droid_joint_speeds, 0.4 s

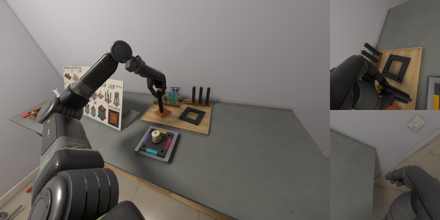R joints 131 34 -63 104 91 -115 68, 417 -128 402, 0 0 -100, 100 0 0, 96, tips 15 -12 123, 21 106 124, 4 106 125, -13 107 122, -28 104 102. L joints 134 88 -94 106 105 -81 -8, 425 414 236, 1 1 -100, -87 49 0, 4, tips 15 -33 124, 16 -59 126, 6 -45 63, -10 -43 56, -22 -42 51. Torso joints 179. Base. Head 44 31. Camera 142 64 492, 52 59 -62, 69 -72 -12

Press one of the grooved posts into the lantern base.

[0.00, 0.00, 0.00, 0.00, 0.00, 0.00, 0.00, 0.00, 0.000, 0.000, 0.000, 0.000, 0.000, 0.000, 0.000, 0.000, 0.000, 0.000, 0.000, 0.000, 0.000, 0.000, 0.000, 0.14, 0.51, 0.19, 0.41, 0.56, -0.47, -0.64, 1.00, 0.000, 0.000, 0.000, 0.000, 0.000, 0.000, 0.000, 0.000, 0.000, 0.000, 0.000, 0.000, 0.000, 0.000, 0.000, -0.001, 0.000, 0.000, 0.000, 0.00, 0.00]
